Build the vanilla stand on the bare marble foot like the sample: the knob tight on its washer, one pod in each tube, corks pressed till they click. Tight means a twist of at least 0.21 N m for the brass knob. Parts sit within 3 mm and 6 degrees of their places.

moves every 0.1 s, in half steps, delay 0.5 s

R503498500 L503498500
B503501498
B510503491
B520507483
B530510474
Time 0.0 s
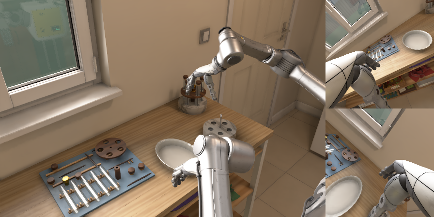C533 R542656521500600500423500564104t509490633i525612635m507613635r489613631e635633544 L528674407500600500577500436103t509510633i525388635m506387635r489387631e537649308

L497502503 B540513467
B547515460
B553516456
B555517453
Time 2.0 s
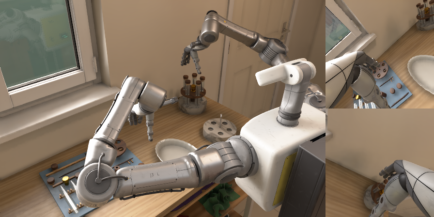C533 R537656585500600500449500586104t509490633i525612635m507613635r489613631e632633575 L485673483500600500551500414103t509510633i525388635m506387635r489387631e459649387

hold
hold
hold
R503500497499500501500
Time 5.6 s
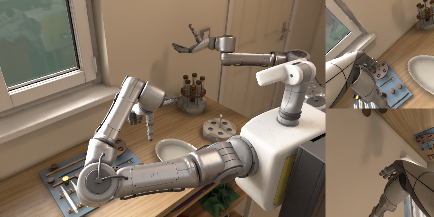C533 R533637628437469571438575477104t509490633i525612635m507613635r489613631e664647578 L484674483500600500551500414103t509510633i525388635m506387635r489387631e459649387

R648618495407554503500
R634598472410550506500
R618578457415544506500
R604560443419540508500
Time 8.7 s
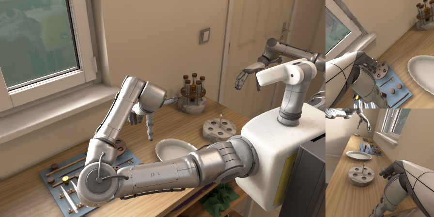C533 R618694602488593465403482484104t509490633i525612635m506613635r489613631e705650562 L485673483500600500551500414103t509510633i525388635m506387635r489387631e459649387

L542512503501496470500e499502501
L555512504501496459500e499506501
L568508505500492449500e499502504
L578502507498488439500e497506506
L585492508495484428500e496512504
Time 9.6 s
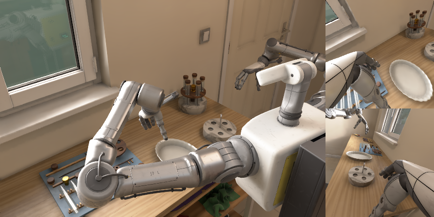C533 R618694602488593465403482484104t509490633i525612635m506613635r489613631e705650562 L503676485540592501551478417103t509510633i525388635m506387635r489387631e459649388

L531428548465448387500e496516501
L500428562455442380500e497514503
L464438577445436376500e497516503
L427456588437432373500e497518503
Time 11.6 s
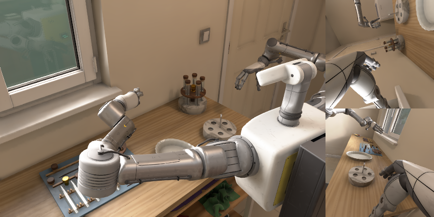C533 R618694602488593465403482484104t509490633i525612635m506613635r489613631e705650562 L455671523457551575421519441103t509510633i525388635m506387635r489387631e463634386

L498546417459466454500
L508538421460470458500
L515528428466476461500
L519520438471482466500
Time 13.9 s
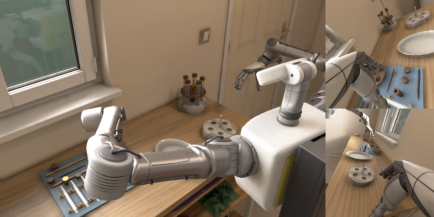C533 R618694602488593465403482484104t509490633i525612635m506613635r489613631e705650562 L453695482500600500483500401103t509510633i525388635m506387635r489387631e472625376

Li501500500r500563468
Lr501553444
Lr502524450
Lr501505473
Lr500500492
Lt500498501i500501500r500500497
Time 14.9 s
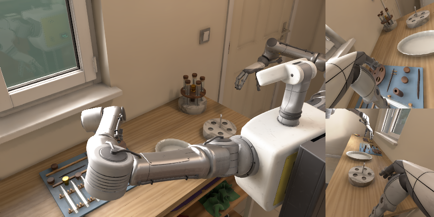C533 R618694602488593465403482484104t509490633i525612635m506613635r489613631e705650562 L453695482500600500483500401103t509510633i526388635m506387635r489457573e472625376

L500512497i500509499m500511500
L503512497t501498499i500509500m500511500
L503512497t501494500i500510500m500511500
L501512499t501491500i500511500m500511500
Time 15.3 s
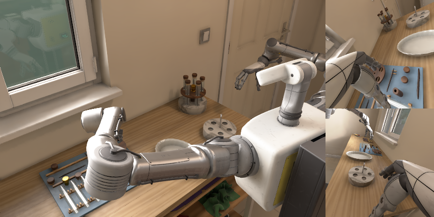C533 R618694602488593465403482484104t509490633i525612635m506613635r489613631e705650562 L453696482500600500483500401090t510501635i526396636m506394635r489457571e471626376

L501514499t502490500i500511500m500511500
L501518499t502490500i500511500m500511500
L501522499t502490500i500505500m500505500
L501526499t502490500i500504500m500504500
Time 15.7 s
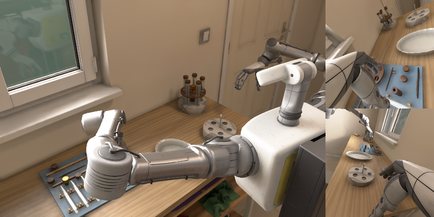C533 R618694602488593465403482484104t509490633i525612635m506613635r489613631e705650562 L453699482500600500483500401071t511496634i526408636m506409635r489457571e471626376

L503526497t500495499i500504499m500504499
L501526499t501480495i499513497m500512496r500500498
L501526499t500499500i500499500m501500500r501500500
L500526497t500498501i500499501m500499501
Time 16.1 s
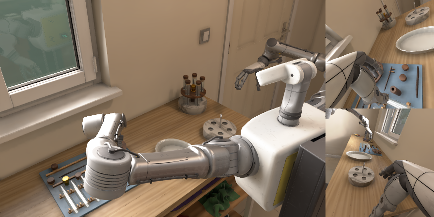C533 R618694602488593465403482484104t509490633i525612635m506613635r489613631e705650562 L453703482500600500483500401046t513483634i526421636m506421635r489457571e470627377

L500524497t499507502i500493501m500494502r500500501
L501522499m500497501
L501518499i500498500
L501512499
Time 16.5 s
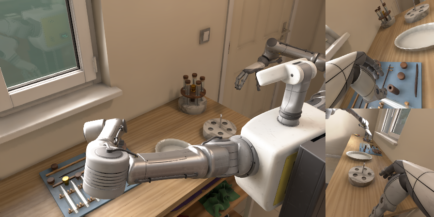C533 R618694602488593465403482484104t509490633i525612635m506613635r489613631e705650562 L453709482500600500483500401023t516469632i525430634m507429633r489457570e469628378

L501506499
L501504499
L500506497
L500506497
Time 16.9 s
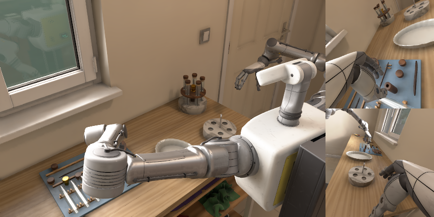C533 R618694602488593465403482484104t509490633i525612635m506613635r489613631e705650562 L453713482500600500483500401036t514475634i525423635m507423635r489457571e468629379

L501506499
L503506497
L503504497
hold
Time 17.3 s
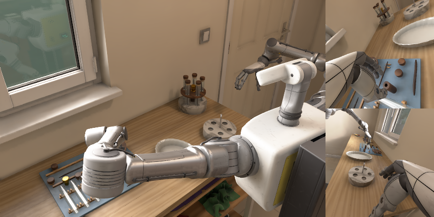C533 R618694602488593465403482484104t509490633i525612635m506613635r489613631e705650562 L453715482500600500483500401036t514475634i525423635m507423635r489457571e468629380

hold
L500506500
L500514500
L501526499
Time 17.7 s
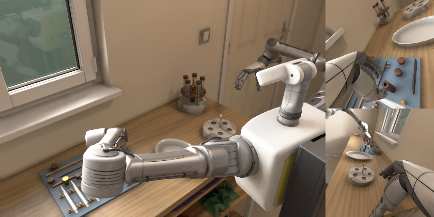C533 R618694602488593465403482484104t509490633i525612635m506613635r489613631e705650562 L453717482500600500483500401036t514475634i525423635m507423635r489457571e467630380

L501532499
L501530499
L500520497
L500510497
L501502499
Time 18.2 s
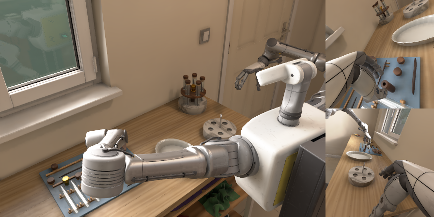C533 R618694602488593465403482484104t509490633i525612635m506613635r489613631e705650562 L453719482500600500483500401036t514475634i525423635m507423635r489457571e467631381

hold
hold
Lt500497500i500503500m500504500
Lt501496500i500504500m500505500
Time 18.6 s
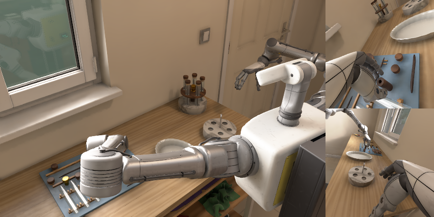C533 R618694602488593465403482484104t509490633i525612635m506613635r489613631e705650562 L453724482500600500483500401036t514475634i525423635m507423635r489457571e465633382

Lt501496500i500504500m500505500
Lt501496500i500504500m500505500
Li500504500m500505500
Lt500497500i500504500m500506499
Lt500497500i500504500m500506499
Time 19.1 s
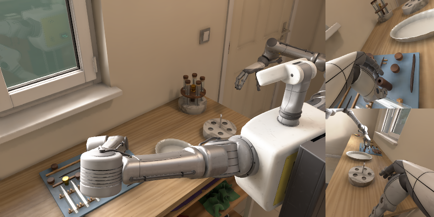C533 R618694602488593465403482484104t509490633i525612635m506613635r489613631e705650562 L453724482500600500483500401031t515473634i525425635m507426636r489457571e465633382

Lt500497500i500504500m500505500
Lt500501500i500504500m500499500
Li500504500m500499500
Lt500501500i500505500
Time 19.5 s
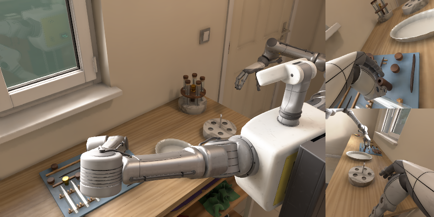C533 R618694602488593465403482484104t509490633i525612635m506613635r489613631e705650562 L453724482500600500483500401021t515469634i525431635m507433635r489457571e465633382

Lt500496500i500501500m500502500
Lt501490498i500501499m500504499r500500498
Lt501490498r500500497
Lt501492498i499503499m500504499r500500497
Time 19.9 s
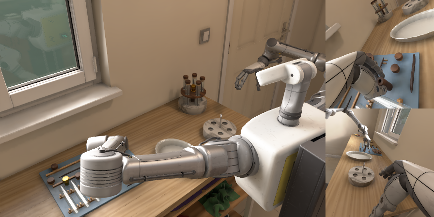C533 R618694602488593465403482484104t509490633i525612635m506613635r489613631e705650562 L453724482500600500483500401020t515470634i526434635m507434635r489457571e465633382

Lt501491498i499505498m500505498r500500497
Lt501490497i499506498m499506497r500500497
Lt501490497r500500497
Lt501488497i499506499m500506498r500499497
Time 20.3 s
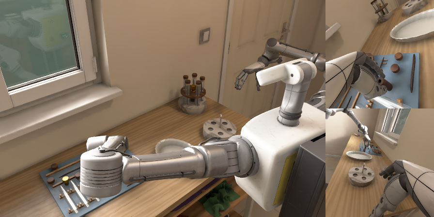C533 R618694602488593465403482484104t509490633i525612635m506613635r489613631e705650562 L453724482500600500483500401017t516468634i526434635m507435635r489457569e465633382

L501496499t501488497r500499497
L501492499t501488497i499506498r500499497
L503464500t501489497r500499497
L509422503t501489497
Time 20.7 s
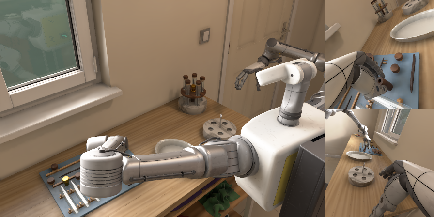C533 R618694602488593465403482484104t509490633i525612635m506613635r489613631e705650562 L453724482500600500483500401016t516468634i526435635m506436635r489457566e465633382

L534402520496498499500t501488497r500499499
R503498497 L572418546489496494500t501488497r500499499
L602446570483494492500t501486496i498507498m499507497
L615470580483494492500t501484496i498508498m499508497
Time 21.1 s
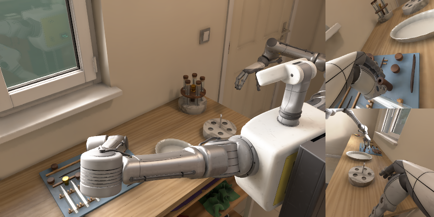C533 R618694602488593465403482484104t509490633i525612635m506613635r489613631e705650562 L453722482500600500483500401016t516467634i526435635m507435635r489455562e466632382

L619480581483494492500t501483495m499508496
L621484580486492492500t501483495i499509497e453542619
L622482578487492493500t501484495e460536632
L624482580489490494500t501484495m500508497
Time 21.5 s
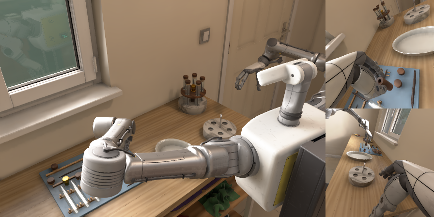C533 R619694601488593465403482484104t509490633i525612635m506613635r489613631e705650562 L466706490503600493486494401016t516467634i526435635m507435635r489454560e465631384

L622484578491488494500t501484495
L622484578496488496500t501483495i498508497
L622484576500486500500t501483495
L622482576503484503500t501484495e527514664
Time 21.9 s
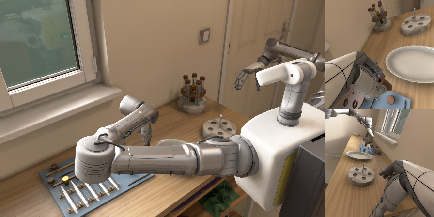C533 R618694602489593465403482484104t509490633i525612635m506613635r489613631e705650562 L491702507508598482490483402015t516467634i526436635m506436635r489454560e455639407

L624482574506482506500t501484495e542502662
L624482574509482508500t501484495
L622484573511480508500t501484495
L624482574514478511500t501484495
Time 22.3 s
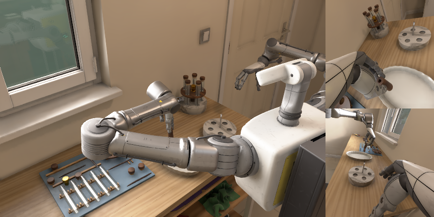C533 R618694602489593465403482484104t509490633i525612635m506613635r489613631e705650561 L516699523512597479498479402015t516467634i526436635m507436635r489454560e453645438

L621484571516478513500t501484495
L621484571516478513500t501484495
L611486564517480511500t501484495e620480609
L598490557514482511500t501484495
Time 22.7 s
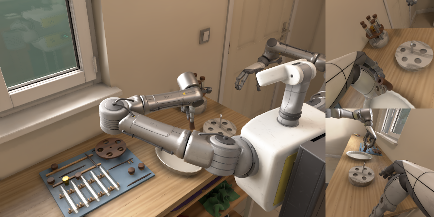C533 R619695602488593465403482484104t509490633i525612635m506613635r489613631e705650561 L544695542508599486515485402015t516467634i526436635m507436635r489454560e465645472

L570496541511488508500t501484495
L538506521507494504500t501484495
L511506508t501484495
L500504500501498499500t500489497i499506498m500506497
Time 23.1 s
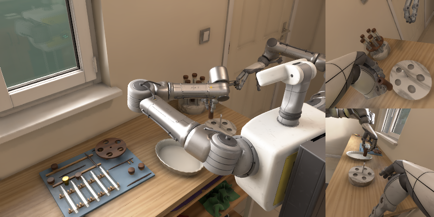C533 R619695602488593465403482484104t509490633i525612635m506613635r489613631e705650561 L568692557500600497530497405015t516467634i526436635m507436635r489454560e488642499

L497500497t500489497
Lt500489497
Lt500488497m499505498
Lt500488497
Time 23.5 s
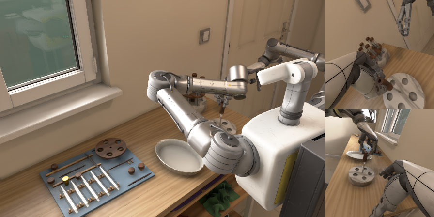C533 R619695602488593465403482484104t509490633i525612635m506613635r489613631e705650561 L576693561497600500534501406015t516467634i526436635m507436635r489454560e501641507

Lt500488497
L496498496t500488497
Lt500488497
Lt500488497
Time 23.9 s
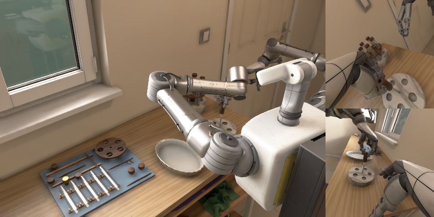C533 R619695602488593465403482484104t509490633i525612635m506613635r489613631e705650561 L576693562498600500535501406016t516468634i526436635m507436635r489454560e501641507

Lt500488497
Lt500488497
Lt500488497
L499502499t500488497
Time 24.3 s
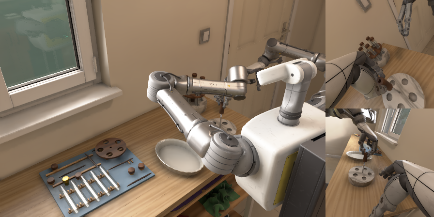C533 R618695602488593465403482484104t509490633i525612635m506613635r489613631e705650561 L575693561498600500535501406016t516468634i526436635m506436635r489454560e500641507

L499506499500500497500t500488497
L499508499t500488497
L500506497501500499500t500488497
L500504497t500488497
L500506497t500488497
L499510496t500488497
L499518496t500488497
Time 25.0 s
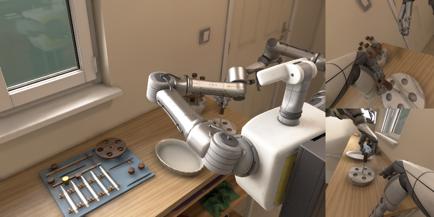C533 R618695602488593465403482484104t509490633i525612635m506613635r489613631e705650561 L575695562499600500535500406015t516468634i526436635m506436635r489454560e500642507

L500530497t500488497
L500542497t500488497
L500552497t500488497e501532504
L500554497t500488497e497534503
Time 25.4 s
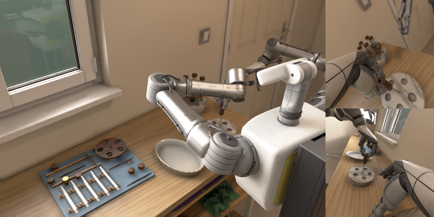C533 R619694602488593465403482484104t509490633i525612635m506613635r489613631e705650561 L575697562499600501535501406015t516468634i526436635m506436635r489454560e500643507

L499554496t500488497e500536503
L499548496t500488497e500536503
L500536497t500488497e500524503
L500524497t500488497
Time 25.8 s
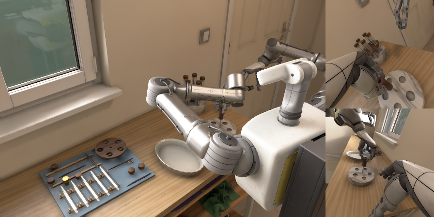C533 R618695602488593465403482484104t509490633i525612635m506613635r489613631e705650561 L575706562499600500535501406015t516468634i526436635m506436635r489454560e500649508

Lt500488497
Lt500488497
Lt499488497
Lt499488497
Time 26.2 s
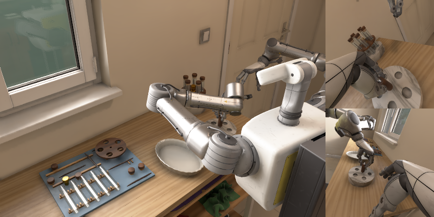C533 R618694602488593465403482484104t509490633i525612635m506613635r489613631e705650561 L575715562499600501535501406015t516467634i526435635m506436635r489454560e500655508

Lt500491498i499505499m500504499
Lt500497499i500502499m500501499
Lt500501500i500499500m500499500
hold
Lt500501500i500499500m500499500
Li500499500m500499500
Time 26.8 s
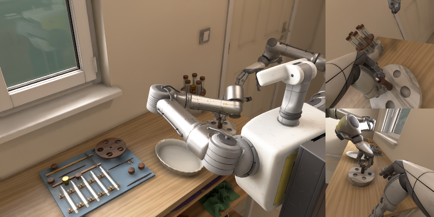C533 R618694602488593465403482484104t509490633i525612635m506613635r489613631e705650561 L575716562499600501535501406016t516468634i526435635m506436635r489454560e500656508

Lt500503500i500497500m500497500
Lt499506500i500492500m500492500r500501503
Lt499507500i500490500m500490500r500502506
Lt499504500r500502508
Li499496500r500502507
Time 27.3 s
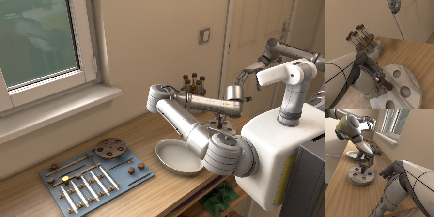C533 R618695602488593465403482484104t509490633i525612635m506613635r489613631e705650561 L575716562499600501535501406019t515470634i526434635m506434635r489454560e500656508

Lr500501505
Lr500500503
hold
hold
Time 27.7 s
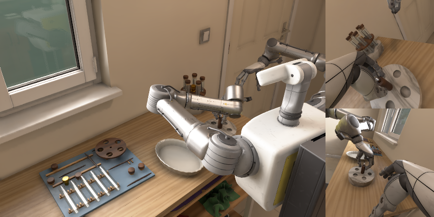C533 R618695602488593465403482484104t509490633i525612635m506613635r489613631e705650561 L575716562499600501535501406034t514476634i526425635m506425635r489456564e500656508

Lt500502500i501496500m500499500
Lt497516502i501479499m501488500r500500506
Lt494538497i501458491m501465495r498490529
Lt493552486i499446480m500452488r497452549
